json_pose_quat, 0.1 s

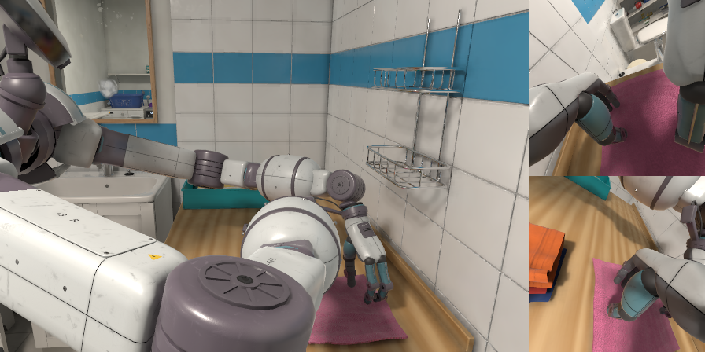R 667 -14 52, 0 0 -100, 54 84 0, 51, tips 21 22 153, 30 94 155, 6 94 155. L 823 -39 46, -1 0 -100, -20 98 0, 52, tips 21 -22 153, 30 -94 155, 5 -94 154. Base. Camera 407 -763 543, 22 94 -26, 97 -23 1
{"right": {"position": [0.667, -0.014, 0.052], "rotation": [0.001, 0.282, 0.960, 0.000], "gripper": 0.051, "thumb": [0.021, 0.022, 0.153], "index": [0.030, 0.094, 0.155], "middle": [0.006, 0.094, 0.155]}, "left": {"position": [0.823, -0.039, 0.046], "rotation": [0.004, 0.098, -0.995, 0.001], "gripper": 0.052, "thumb": [0.021, -0.022, 0.153], "index": [0.030, -0.094, 0.155], "middle": [0.005, -0.094, 0.154]}, "base": [0.000, 0.000, 0.000]}

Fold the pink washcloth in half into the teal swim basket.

{"right": {"position": [0.669, -0.019, 0.044], "rotation": [0.001, 0.282, 0.959, -0.001], "index": [0.029, 0.093, 0.155], "middle": [0.006, 0.093, 0.154]}, "left": {"position": [0.825, -0.045, 0.040], "rotation": [0.000, 0.094, -0.996, 0.002], "thumb": [0.021, -0.021, 0.153], "index": [0.030, -0.094, 0.154]}}
